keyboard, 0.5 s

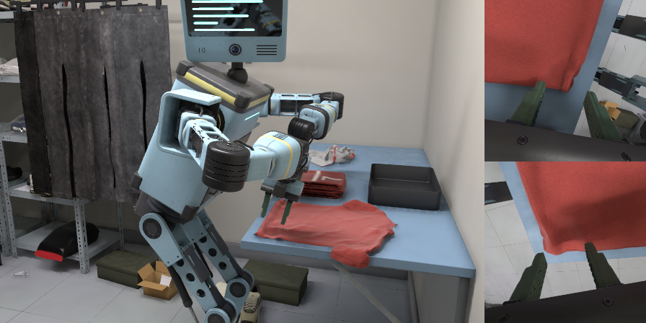R 92 477 1223, -23 97 7, 92 24 -29, 51. L 155 468 1485, -20 98 5, -94 -21 26, 51. Base. Camera 1361, 0 25 97, 100 0 0

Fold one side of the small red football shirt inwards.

R> d25 r43 s7 k1 e5 z13 L> d16 r42 s2 q4 l2 z12
